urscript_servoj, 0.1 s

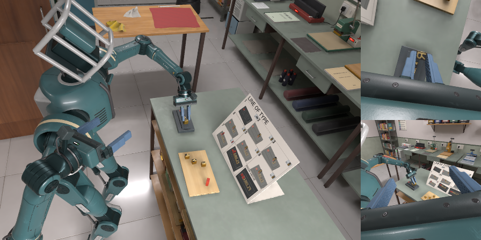R joints -17 66 86 128 -36 71 -21, 232 -291 525, 54 84 -7, 83 -52 22, 110. L joints 77 61 -89 105 -86 59 -32, 472 217 95, 15 -41 -90, -94 -33 -1, 20. Torso joints 441. Base. Camera 388 -794 1083, 4 71 -71, 100 4 9
servoj([-0.2946, 1.1483, 1.5086, 2.2423, -0.6221, 1.2443, -0.3707]) # right
rq_move(0) # right
servoj([1.3454, 1.0728, -1.5533, 1.8241, -1.4967, 1.0230, -0.5522]) # left
rq_move(209) # left
set_torso([0.441])
set_base([0.000, 0.000, 0.0000])

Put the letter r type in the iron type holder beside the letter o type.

servoj([1.3113, 1.1814, -1.5256, 1.7761, -1.3955, 1.0559, -0.7909]) # left
rq_move(255) # left
